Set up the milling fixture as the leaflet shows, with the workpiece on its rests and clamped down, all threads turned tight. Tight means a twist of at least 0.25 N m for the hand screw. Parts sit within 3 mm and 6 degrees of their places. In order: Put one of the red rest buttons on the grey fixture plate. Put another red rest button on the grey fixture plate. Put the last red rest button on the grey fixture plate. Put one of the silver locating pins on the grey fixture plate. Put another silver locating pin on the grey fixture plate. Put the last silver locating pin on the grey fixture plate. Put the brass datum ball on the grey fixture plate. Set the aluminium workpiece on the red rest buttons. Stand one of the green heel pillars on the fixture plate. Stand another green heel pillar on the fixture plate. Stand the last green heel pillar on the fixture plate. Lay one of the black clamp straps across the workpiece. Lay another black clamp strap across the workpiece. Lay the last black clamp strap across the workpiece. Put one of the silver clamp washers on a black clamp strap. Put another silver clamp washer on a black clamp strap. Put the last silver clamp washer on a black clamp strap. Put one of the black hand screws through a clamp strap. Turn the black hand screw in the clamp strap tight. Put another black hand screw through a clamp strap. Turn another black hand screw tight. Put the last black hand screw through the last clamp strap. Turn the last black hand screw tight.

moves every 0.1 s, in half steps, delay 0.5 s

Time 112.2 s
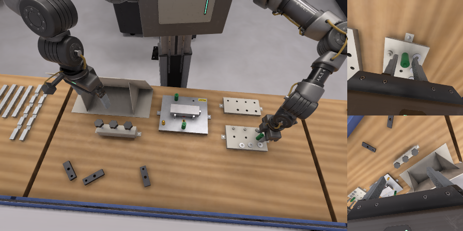C561 R434634338500600500412500547110e387544372 L613705333500600500493500400037e639596373

hold
L499480502
L496460505
L476442517
L453442535
L430454549e499472497
L416468559500500500500e487482488
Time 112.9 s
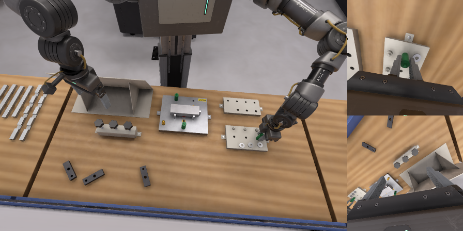C561 R434634338500600500412500547110e387544372 L613705333500600500493500400021e639596373

L408484563e477490480
L408490563
L408496565
L407498567
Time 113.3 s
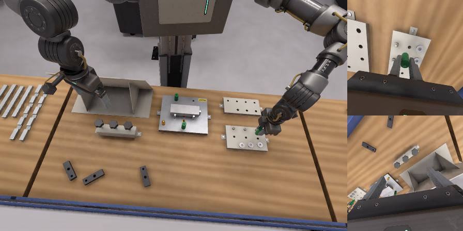C561 R434634338500600500412500547110e387544372 L607694337500600500493500400021e641590374

L407498567
L407498567
L407498567
L408498565e405514457
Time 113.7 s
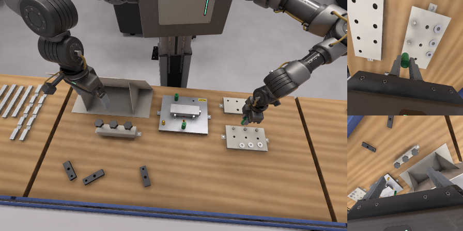C561 R434634338500600500412500547110e387544372 L589691349500600499493499400021e637588371

L407498567e394514458
L405500566e380514462
L407502567
L408502565
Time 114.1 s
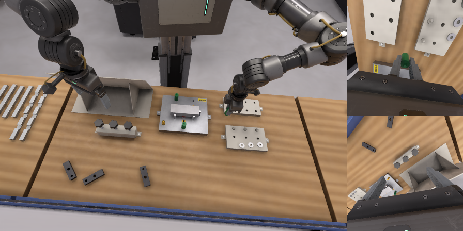C561 R434634338500600500412500547110e387544372 L571691362500600500493500400021e626591363

L416506559
L429508551
L453510535
L472512521
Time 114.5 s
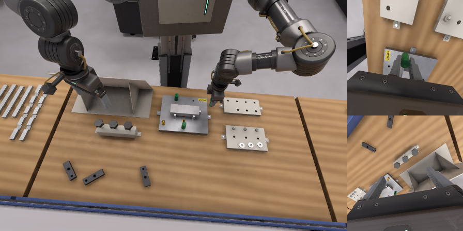C561 R434635338500600500412500547110e387544372 L552691375500600500493499400021e606594354

L489510507
L496506505
hold
hold
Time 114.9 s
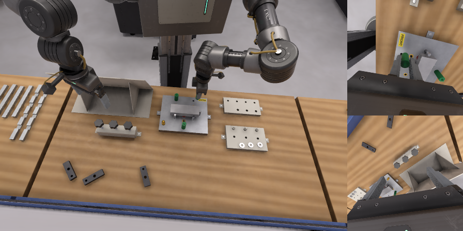C561 R434635338500600500412500547110e387544372 L538692384500600500493500400021e582599351

hold
L500516500
L501532498
L501538498
